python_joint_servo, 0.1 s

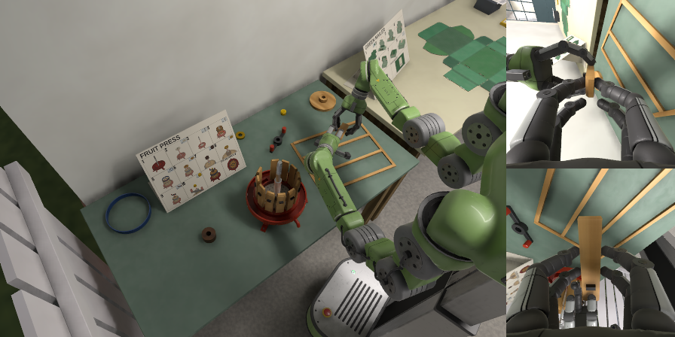R joints 28 -1 73 25 148 138 -88, 498 -323 149, -1 40 -92, -98 -19 -7, 30, tips 19 -23 147, 18 23 147, -18 23 146, -18 -23 146. L joints -31 -3 40 57 72 -62 -50, 501 -251 174, 20 -89 -40, -3 40 -91, 6, tips 19 10 146, 18 -12 146, -18 -14 147, -18 19 146. Torso joints 778. Base. Camera 201 627 1220, 36 -43 -83, -77 -63 0
right.servo_j([0.490, -0.020, 1.282, 0.435, 2.590, 2.414, -1.539])
right.gripper.move(0.030)
right.move_thumb(0.019, -0.023, 0.147)
right.move_index(0.018, 0.023, 0.147)
right.move_middle(-0.018, 0.023, 0.146)
right.move_ring(-0.018, -0.023, 0.146)
left.servo_j([-0.545, -0.047, 0.707, 1.001, 1.262, -1.089, -0.875])
left.gripper.move(0.006)
left.move_thumb(0.019, 0.010, 0.146)
left.move_index(0.018, -0.012, 0.146)
left.move_middle(-0.018, -0.014, 0.147)
left.move_ring(-0.018, 0.019, 0.146)
torso.move(0.778)
base.move(0.000, 0.000, 0.000)

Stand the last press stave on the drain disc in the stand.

right.servo_j([0.491, -0.022, 1.291, 0.432, 2.584, 2.423, -1.545])
right.gripper.move(0.034)
right.move_thumb(0.019, -0.025, 0.147)
right.move_index(0.018, 0.025, 0.147)
right.move_middle(-0.018, 0.025, 0.146)
right.move_ring(-0.018, -0.025, 0.146)
left.servo_j([-0.529, -0.065, 0.715, 1.011, 1.268, -1.113, -0.868])
left.gripper.move(0.000)
left.move_thumb(0.019, -0.008, 0.137)
left.move_index(0.018, 0.014, 0.133)
